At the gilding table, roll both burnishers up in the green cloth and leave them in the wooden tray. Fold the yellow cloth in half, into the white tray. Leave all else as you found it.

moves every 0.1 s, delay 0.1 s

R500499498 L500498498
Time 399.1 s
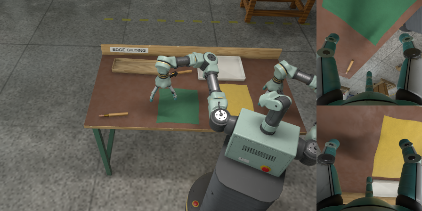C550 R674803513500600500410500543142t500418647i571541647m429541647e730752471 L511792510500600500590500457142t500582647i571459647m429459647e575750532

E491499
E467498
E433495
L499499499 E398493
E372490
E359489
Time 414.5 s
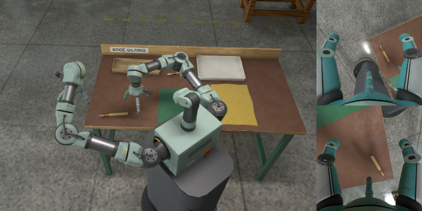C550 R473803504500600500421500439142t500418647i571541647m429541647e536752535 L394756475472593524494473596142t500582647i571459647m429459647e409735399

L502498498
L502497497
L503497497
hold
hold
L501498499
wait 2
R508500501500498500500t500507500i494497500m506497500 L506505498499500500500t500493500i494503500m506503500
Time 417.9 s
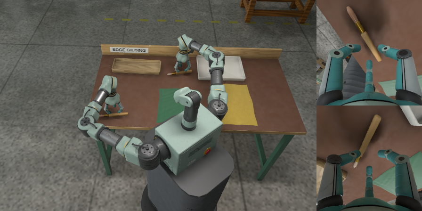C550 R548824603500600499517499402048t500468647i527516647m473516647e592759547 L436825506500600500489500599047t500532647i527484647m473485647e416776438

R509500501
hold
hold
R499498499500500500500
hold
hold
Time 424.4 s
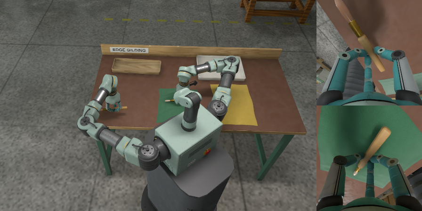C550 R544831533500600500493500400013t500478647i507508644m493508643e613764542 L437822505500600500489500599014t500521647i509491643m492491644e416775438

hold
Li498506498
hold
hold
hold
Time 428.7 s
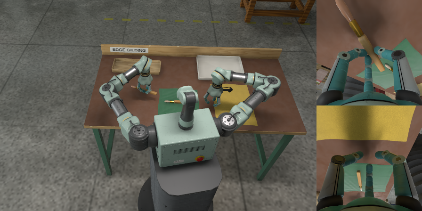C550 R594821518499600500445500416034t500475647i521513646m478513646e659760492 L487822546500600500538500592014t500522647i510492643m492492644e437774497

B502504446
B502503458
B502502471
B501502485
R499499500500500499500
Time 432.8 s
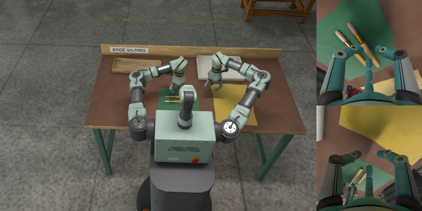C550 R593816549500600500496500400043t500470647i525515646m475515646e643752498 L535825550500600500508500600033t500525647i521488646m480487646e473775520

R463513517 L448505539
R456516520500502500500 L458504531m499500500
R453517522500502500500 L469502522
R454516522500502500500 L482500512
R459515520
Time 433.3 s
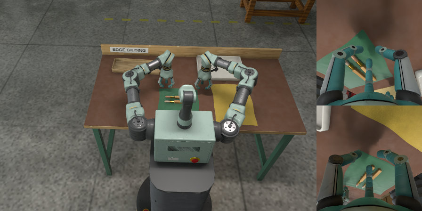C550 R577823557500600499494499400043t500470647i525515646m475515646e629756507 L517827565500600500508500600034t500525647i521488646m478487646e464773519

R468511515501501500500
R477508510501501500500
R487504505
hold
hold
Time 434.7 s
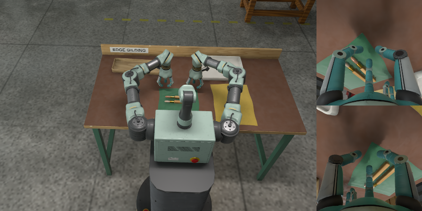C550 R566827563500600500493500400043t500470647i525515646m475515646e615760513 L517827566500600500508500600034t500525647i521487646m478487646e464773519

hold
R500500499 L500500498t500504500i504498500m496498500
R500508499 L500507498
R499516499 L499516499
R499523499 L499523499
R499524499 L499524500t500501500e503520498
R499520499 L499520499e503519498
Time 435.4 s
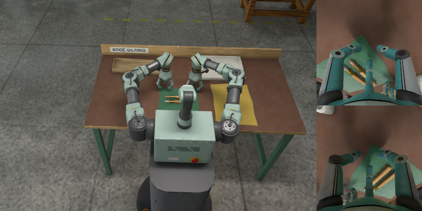C550 R566833563500600500493500400043t500470647i525515646m475515646e615762513 L516833566500600500508500600042t500529647i525486646m475485646e464775519

R500515498 L500514499
R500508499 L500508498
hold
hold
hold
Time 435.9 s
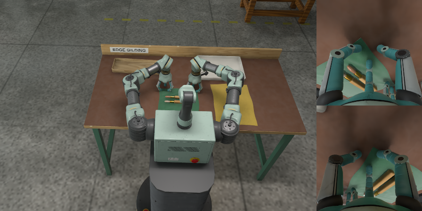C550 R566837563500600500493500400043t500470647i525515646m475515646e615766513 L516837566500600500508500600042t500530647i525486646m475486646e464780518

Rt500505500i497499501m503498501 Lt500495500i497501501m503502501
R499502498t500506500i497498501 L501501499i496501501
R498502497t500506499i496498500m504498500 L502501498t500494500i496502500m504502500
R497502497t500506500i496497500m505497500 L502502498t500495500i495502500m505503500
R497502497t500505500i496498500m505497500 L502502497t500495500i495502500m505503500
Rt500504500i496498500 L502501497t500495500i496502500m505503500
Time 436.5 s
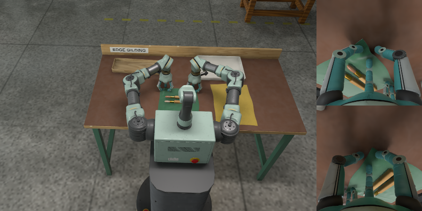C550 R565837563500600500493500400033t500478646i522512646m478513647e614766513 L517837566500600500508500600032t500523647i521488646m478487647e465780518

R498502498t500505500i496498500m505497500 L502501497t500495500i496502500m505503500
R498502498t500505500i496498500m505497500 L502501497t500495500i496502500m505503500
R497502497t500505500i496498500m505497500 L503501497t500495500i496502500m505503500
R498502497t500505500i496498500m505497500 Lt500495500i496502500m506503500
R498502497t500505500i496498500m505497500 L502502497t500495500i496502500m506503500
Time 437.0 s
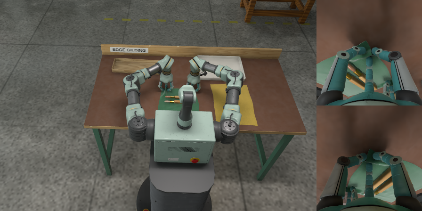C550 R564837563500600500493500400019t500486647i516509646m483510647e614766514 L518837565500600500508500600018t500515647i515491647m483491647e465781518

R498502497t500505500i496498500m505497500 L502502497t500495500i496502500m506503500
R498502498t500505500i496498500m505497500 L502503497t500495500i496503500m506503499
R498503498t500505500i496498500m505497500 L502504498t500494500i496503500m501500500
R498503498t500505500i496498501m501500500 L502504498t500494500i495503500
R498503497t500505500i496498500 L502504497t500494499i495503500m499499500
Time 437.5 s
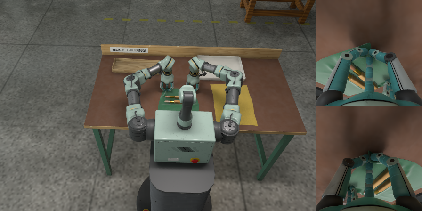C550 R563837562500600500493500400007t500493647i511506646m488507647e613766514 L520837564500600500508500600006t500508647i511494647m489494647e466781518

R497503497t500505499i499499499m502499499 Lt500495498i495503498m505503498
Rt500509495i491495495m510494495 L502505497t500488493i487508492m514508493
R498503497t500514491i483490489m518490490 Lt500483489i481512486m521512487
Rt500518488i478486485m522487485 L501504497t500481489i479513485m522513486
Rt500518489m521487486
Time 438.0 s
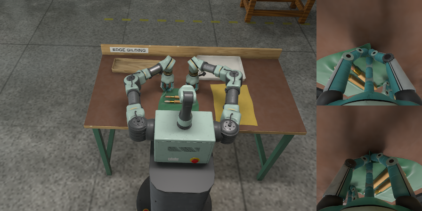C550 R562837562500600500492500400003t500495647i510507647m490506646e613766514 L520837564500600501507499600002t500505647i508495647m490494646e466781518

Lm521512486
hold
Lt500482489
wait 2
R500495492 L500496491
R499487484 L500489485
R499478474 L499480476
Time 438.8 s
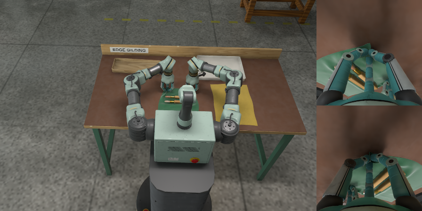C550 R562837561500600500493500400002t500495647i510506646m491506646e613766514 L520837563500600500508500600001t500505647i508495647m490494646e466781518

R499472467 L499473470
R499476460 L498475462
R498483457 L498482458
R498491456 L498491457
R498497457 L498498458
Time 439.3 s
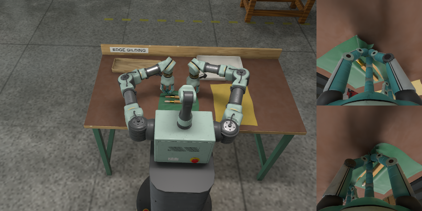C550 R561829546500600501493501400002t500495647i509506646m491506646e620760511 L519829549500600501508499600001t500505647i508495647m490494646e458777517

R499502461 L498503461
R499506466 L498506465
R499508471 L499508471
R499509476 L499508476
R499506484 L499506484
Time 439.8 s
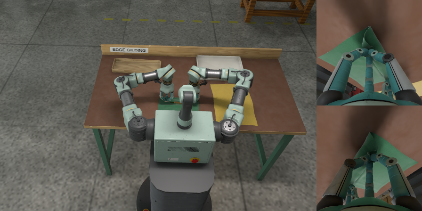C550 R560830532500600500493500400002t500495647i509506646m491506646e625761509 L518831534500600500508500600001t500505647i508495647m490494646e452780515

hold
hold
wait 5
R500498499t500515491i481488488m518489488 L500498499t500484490i482511487m519511488
R500497499t500503495i492494494m507495494 L500497499t500497495i493505494m509505494
Rt500487499i506502499m493503499 L500496499t500512499i507497499m495497499
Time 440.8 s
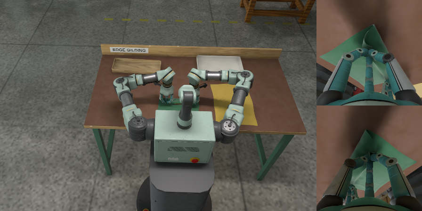C550 R559832529500600500493500400002t500495647i509506646m492506646e626762509 L518832532500600500508500600001t500505647i508495647m490494646e451782514

R500496498t500484499i511506500m487506501 L500496499t500516499i512493500m489493500
R500496498t500482500i513508501m486508502 L500496499t500517500i513491501m487491501
R500496499t500491501i508505502m492505502 L500496499t500509500i508495501m492495501
R500496499i503502501 L500496499t500503501m497498501
R500495499 L500495499
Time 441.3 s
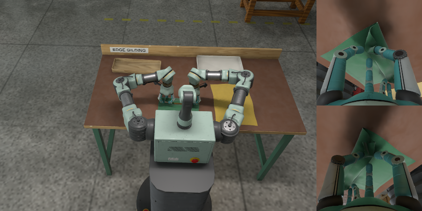C550 R559831529500600500493500400032t500475646i521512646m479512646e626762509 L518831532500600500508500600032t500524646i521488646m479488646e451781514

R500487499 L500487499
R500479496 L499478496e500492501
R501477484m500499500 L497477483e497491500
R502483468 L495484467e492499497
R504495451 L492496450
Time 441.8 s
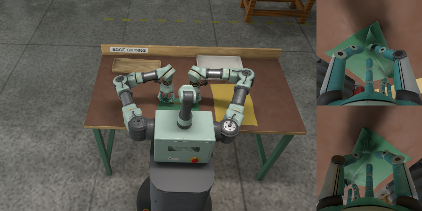C550 R559825528500600500493500400033t500475647i521512647m479513647e626758508 L518826531500600500508500600033t500524647i521488646m479488647e451779515

R505504442 L490504441
R505509439 L489510438
R504511442 L490511441
R504509453 L492509452
R503506465 L494506465
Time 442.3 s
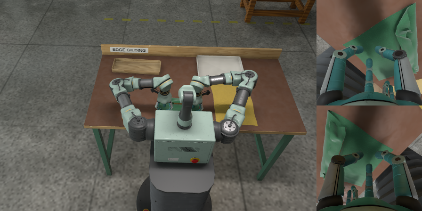C550 R560826506500600501493501400033t500475647i521512647m479512647e630760507 L513827508500600501508499600033t500524647i521488646m479488647e445783512

R502503480 L497503480
hold
L500499496
hold
hold
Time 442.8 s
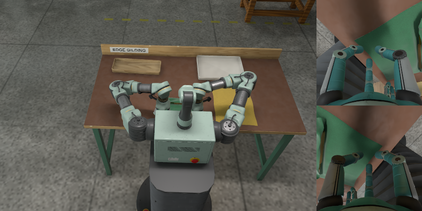C550 R561828497500600500493500400033t500475647i521512647m479512647e630763507 L512829499500600500508500600033t500524647i521488646m479488647e445786511

hold
R500507499t500497500i503502500m497502500 L500506500t500504500i503498500m497498500
R500514500 L500514502500499500500
R500521501 L500521502
R500522501 L500521501
R500519500 L501518500
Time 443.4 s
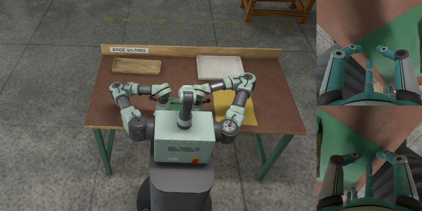C550 R561833497500600500493500400039t500472647i524514647m476514647e629766507 L512833500500600500507500600039t500528647i524486646m476486647e445788511

R500514499 L500513499
R499507499 L500507499
R500503499 L500503499
hold
hold
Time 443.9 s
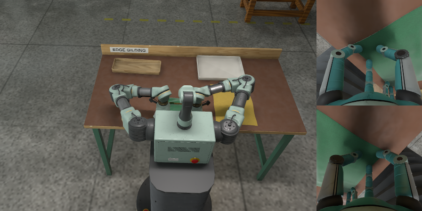C550 R561837497500600500493500400039t500472647i524513646m476513646e629769508 L512837500500600500507500600040t500528647i524486646m476486646e444792510

R500502500t500505500i496498500m504498500 L500502500t500494500i497502501m504502501
R500501501 L500502501
R500501502t500505500i496498500 Lt500494500i496502500m504503500
R500501502t500505500i496498500m504498500 L500503502t500494500i496503500m500501500
R500502503t500505500i496498500m504498500 L500503503t500494500i496503500
R500502503t500505500i496498500m504497500 L500502503t500494500i496502500
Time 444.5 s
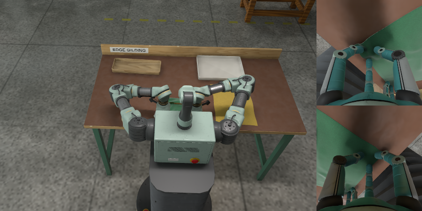C550 R561837498500600500493500400030t500478647i520511646m478513647e629769508 L512837500500600500507500600030t500521647i520488646m478487647e444792510

R500501503t500505500i496498500m504497500 L501502503t500495500i496502500
Rt500505500i496498500m500499500 L501502502t500495500i496502500
R500501502t500505500m499500500 L501503502t500495500i496502500
R500501502t500505500i496498500 L500503502t500495500i497502500
R500501502t500505500i497498500 L500502502t500495500i497503500
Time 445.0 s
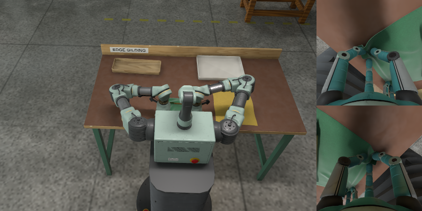C550 R560837499500600500493500400019t500487647i514509646m481512646e629769508 L513837502500600500507500600020t500512647i514491646m477487647e444791510

R500502502t500505500i497498500 L500502502t500495500i497503500
R500501502t500505500i497498500 L501502502t500495500i497503500
R500501502t500505500i497498500 L501503502t500495500i497502500
R500501502t500505500i497498500 L501503502t500498500i496503500
R500502502t500505500i496497500 L501503502t500496498i496504498m504503499
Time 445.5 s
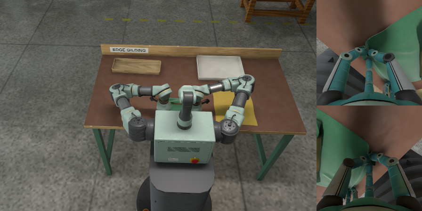C550 R560837501500600500493500400012t500493647i510507646m480512646e629769508 L513837503500600500507500600013t500505647i510493647m478487647e444791510

R499502502t500504498i496495498m505497499 L501503502t500490494i488509493m513507495
Rt500510493i487490492m513492494 L501502502t500485490i482513487m519511490
R500502501t500516489i480486486m520488489 Lt500484490i480514486m517510490
Rt500517489i479485485m517490490 Lm511507494
Rt500517490m512493493 Li481514487
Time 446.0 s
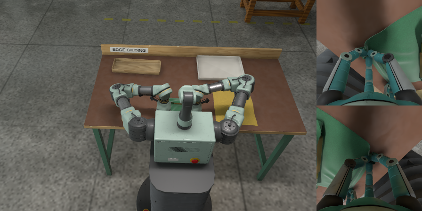C550 R560837502500600500493500400003t500496646i509508646m489506643e629769508 L513838504500600500507500600003t500503646i509492646m489492642e445791510

hold
hold
R501492505 L500492506
R501482512 L501482514
R501470524 L501470526
R501464533i480485486 L502463535
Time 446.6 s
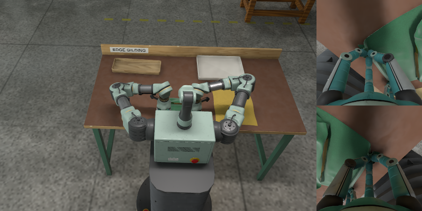C550 R560834504500600500493500400003t500496647i509508646m490506643e629768508 L513835507500600500507500600003t500503646i509492646m489493642e445789511

R502466543 L502465545
R502473551 L502472552
R503483556 L502483557
R503492557 L502491558
R503499552 L501499552
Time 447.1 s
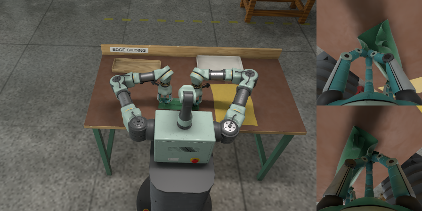C550 R562823524500600500493500400003t500496647i509508646m490506643e630758507 L515823527500600499507501600003t500503646i509492646m489493642e447777514

R502505545 L501505544
R501511536 L501511536
R501516530 L501516531
R501518525 L501518526
R501517521 L501517522
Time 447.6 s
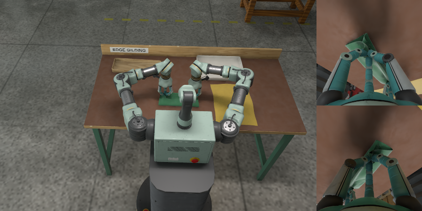C550 R563827541500600499493499400003t500496647i509508646m490506643e625759509 L516827545500600499507501600003t500503646i509492646m489493643e452775516

R501511514 L500511514
L500505506
hold
R500499499
hold
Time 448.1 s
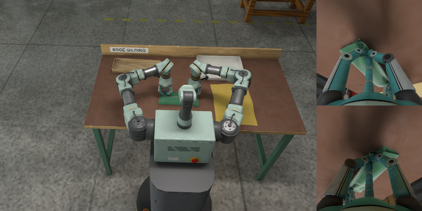C550 R563831546500600500493500400003t500496647i509508646m490506643e623762510 L516831550500600500507500600003t500503646i509492646m489493643e455777516

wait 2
R500498499 L500498499t500485491
R500497499t500507494i488490491m506497496 L500497499t500495495i490509492m504503497
R500496499t500489499i504499498m494503501 L500496499t500513500i505500499m493497502
R500496499t500479500i515506500m486508504 L500496499t500524501i517493501m486492504
R500496499t500480500i517509501m484510504 L500496499t500523501i518490502m484491505
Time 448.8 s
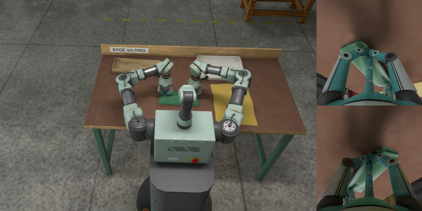C550 R563831546500600500493500400008t500490645i510506645m487507643e623762510 L516831550500600500507500600010t500510645i511493645m486492643e454777516

R500496499t500484501m490507503 L500496499t500516501i514492502m490494503
R500496498i506503501m496503501 L500496499t500507500i506497500
R500494498t500497500
R500487498 L500497498
R502479498 L500496498
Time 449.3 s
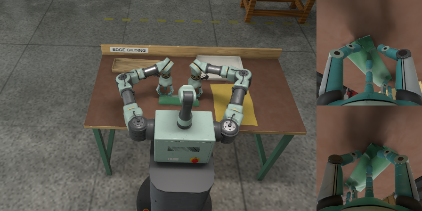C550 R563829546500600500493500400043t500471646i526515647m475515647e623761510 L516830550500600500507500600046t500531647i527485646m473485647e454776516

R511475492 L500488498e503499501
R523475485 L502479497e502492501
R537481477 L513477489
R547486472 L526481480
R553490469 L539490470
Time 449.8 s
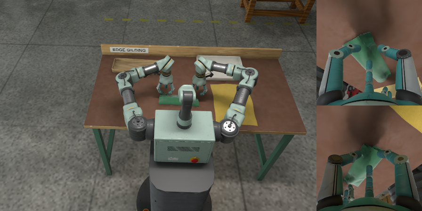C550 R571821541500600500493500400043t500471646i526515647m475515647e630755506 L518824548500600500507500600046t500531647i527485646m473484647e455774517

R554491468 L547496464
R551492469 L548501462
R546493472 L546502464
R536494478 L536502471
R525495484 L526501478
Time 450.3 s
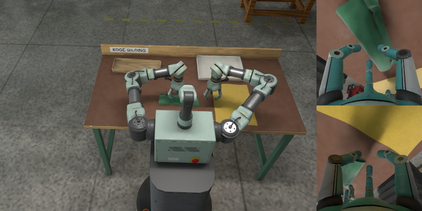C550 R592818528500600500493500400043t500471646i526515647m475515647e650754492 L537823533500600500507500600046t500531647i527485646m473484647e467775519

R513496491 L514500488
R505498495 L505500494
hold
hold
hold
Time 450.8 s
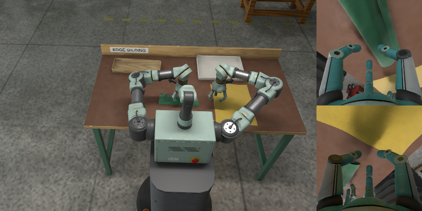C550 R597817525500600500493500400043t500471646i526515647m475515647e656753486 L542824529500600500507500600046t500531647i527485646m473484647e473776520

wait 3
R498498499
hold
R498498499
hold
hold
Lt500514501i501499500m499500499
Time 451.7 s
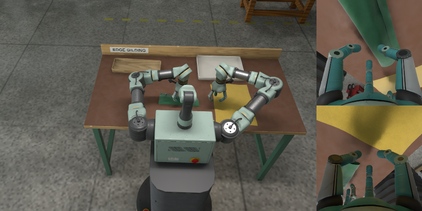C550 R597817525500600500493500400043t500471646i526515647m475515647e656753486 L542824529500600500507500600046t500531647i527485646m473484647e473776520

Lt500516502
Lt500516501
Lt500514499
Lt500512498
Lt500509498
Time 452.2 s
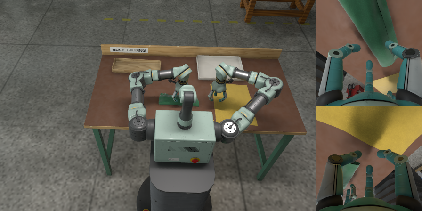C550 R597817525500600500493500400043t500471646i526515647m475515647e656753486 L542824529500600500507500600062t500553647i528484646m473484646e473776520

Lt500505499
Lt500502500
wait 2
L499506499504500500500
L499514500507500499500
L499523500508500499500
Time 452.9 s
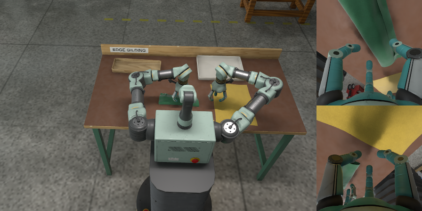C550 R597817525500600500493500400043t500471646i526515647m475515647e656753486 L542824529500600501507499600066t500560646i528484646m473484646e473776520

L499526500506500499500
L500527499504500500500e500514498
L499524499
L499516499
L499507499
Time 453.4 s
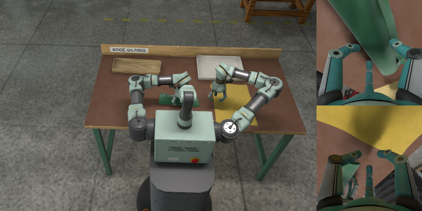C550 R597817525500600500493500400043t500471646i526515647m475515647e656753486 L542835530501600509507491599066t500560646i528484646m473484646e472782519

hold
hold
Lt500486500
Lt500488501
Lt500494502
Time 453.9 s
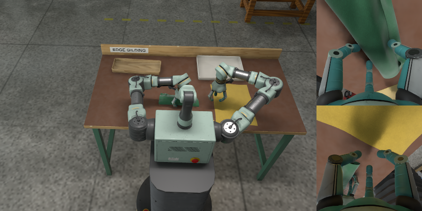C550 R597817525500600500493500400043t500471646i526515647m475515647e656753486 L542837530501600509507491599061t500552647i528484646m473484646e472783519

Lt500496502
Lt500495502
Lt500493501
Lt500492501
Lt500491500
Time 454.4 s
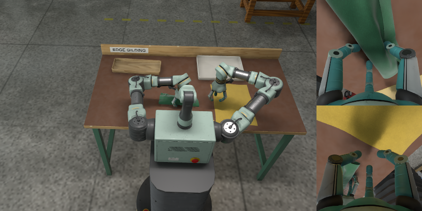C550 R597817525500600500493500400043t500471646i526515647m475515647e656753486 L542837530501600509507491599056t500545649i528484646m473484646e472783519

Lt500491500
Lt500491500
Lt500491499
Lt500490499
Lt500490499
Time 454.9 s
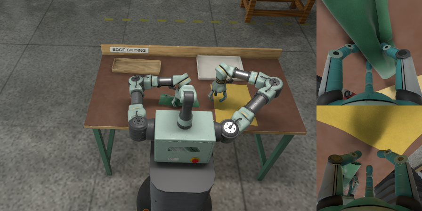C550 R597817525500600500493500400043t500471646i526515647m475515647e656753486 L542837530501600509507491599052t500537650i528482646m472483646e472783519

Lt500490499
Lt500490499m500502500
Lt500489498
Lt500489498
Lt500489498
Lt500489498
Lt500489498
L499495499t500489498
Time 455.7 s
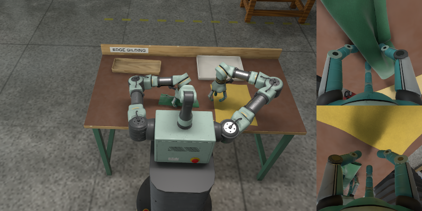C550 R597817525500600500493500400043t500471646i526515647m475515647e656753486 L542836530501600509507491599052t500533650i528480647m472480647e472783519

L499485499
L499471499t500488498
L498458499m500506500
L491452502t500488497
L480453507499500500500t500490497m500501500
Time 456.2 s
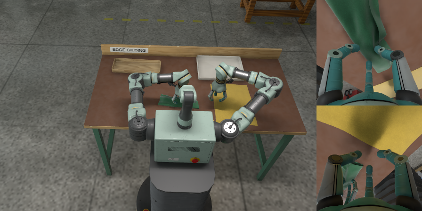C550 R597817525500600500493500400043t500471646i526515647m475515647e656753486 L542827530501600509507491599042t500522649i529483647m472484647e472778519

L466462514t500493498
L462477516
L471489512499500500500
hold
hold
